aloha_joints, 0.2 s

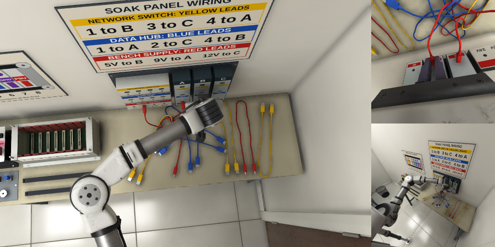R joints -14 105 94 89 96 78 112, 799 -300 135, 37 -6 -93, 16 99 0, 11. Torso joints 603. Base. Camera 491 -165 1189, 24 -6 -97, -25 -97 0
[-0.244, 1.831, 1.634, 1.560, 1.667, 1.362, 1.958, 0.10, 0.603, 0.000, 0.000, 0.000]

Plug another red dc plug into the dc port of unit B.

[-0.234, 1.827, 1.644, 1.537, 1.685, 1.349, 1.967, 0.00, 0.603, 0.000, 0.000, 0.000]
